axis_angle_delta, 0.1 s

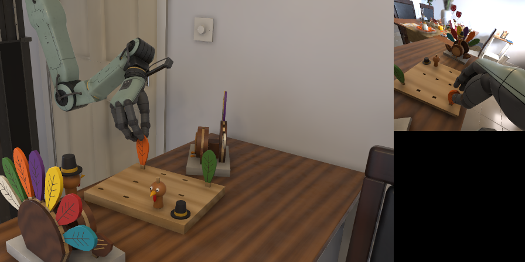R 541 -248 131, 32 -12 -94, -25 -97 4, 16, tips 19 38 149, 31 72 150, 8 74 150, -14 48 80. Camera 925 -1183 477, -22 92 -32, 97 24 4

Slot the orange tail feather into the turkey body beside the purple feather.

position: 0.2 -0.2 -2.0; rotation: -0.40 -0.83 -0.39 0.1; gripper: 0.8; thumb: 0.0 0.4 0.0; index: 0.0 -0.6 0.0; middle: 0.0 -0.5 -0.1; ring: 0.0 0.0 0.0
